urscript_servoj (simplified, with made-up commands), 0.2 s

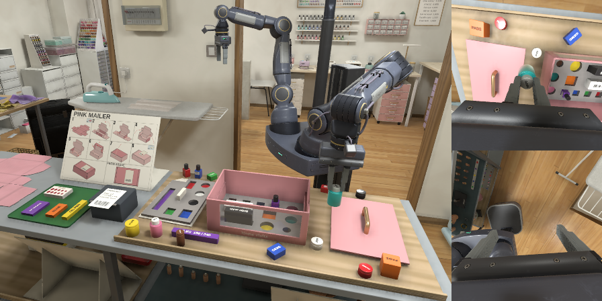R joints 26 -3 24 78 -19 103 -6, 344 -342 434, 0 0 -100, 0 -100 0, 110. L joints -73 -28 -104 83 -45 79 28, 274 610 210, 0 1 -100, 86 -50 0, 22. Torso joints 564. Base. Camera 788 1271 655, -25 -88 -40, -96 28 0
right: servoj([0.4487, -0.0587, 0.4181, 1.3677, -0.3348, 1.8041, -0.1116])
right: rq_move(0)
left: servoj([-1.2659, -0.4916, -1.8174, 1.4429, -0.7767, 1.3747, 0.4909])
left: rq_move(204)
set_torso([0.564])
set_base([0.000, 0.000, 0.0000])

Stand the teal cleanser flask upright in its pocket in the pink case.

right: servoj([0.4482, -0.0579, 0.4189, 1.3633, -0.3347, 1.8079, -0.1115])
left: servoj([-1.3171, -0.4167, -1.8107, 1.5366, -0.7207, 1.3443, 0.6008])
left: rq_move(254)
set_torso([0.563])
